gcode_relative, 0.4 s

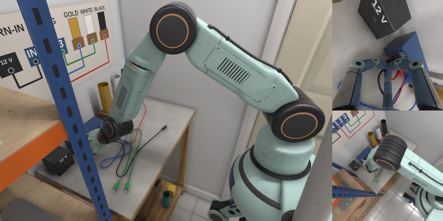R 611 149 41, 69 0 -72, 36 -87 34, 0, tips 0 -9 134, 4 3 130, -9 6 134. Base. Camera 92 530 627, 35 -74 -57, -91 -42 0

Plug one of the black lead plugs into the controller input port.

G91 G1 X3.2 Y0.0 Z-0.5 A0.0 B0.0 C0.0 S0.0
M100 (thumb) 0.0 3.0 -2.9
M100 (index) -3.9 -1.9 -3.8
M100 (middle) 3.9 -2.0 -4.0
